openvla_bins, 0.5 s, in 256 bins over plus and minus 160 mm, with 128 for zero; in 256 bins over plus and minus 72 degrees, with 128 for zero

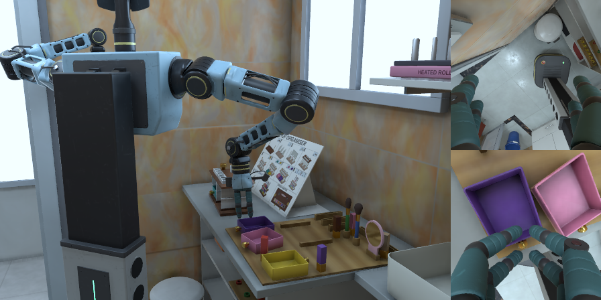R 64 208 1308, 9 99 7, -5 7 -100, 8, tips 18 -12 131, 19 12 131, -19 12 131, -19 -12 131. L -495 -221 1577, 1 98 21, 93 7 -35, 112, tips 19 66 131, 19 -66 131, -19 -66 131, -19 66 131. Base. Camera 568, -1 -98 -21

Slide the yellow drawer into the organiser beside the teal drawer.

188 148 38 134 194 136 18 128 128 128 128 128 128 128 128 128 128 128 128 128 128 128 128 128 128 255 128 128 128 128 128 128 128 128 128 128 128 128 128 128 128
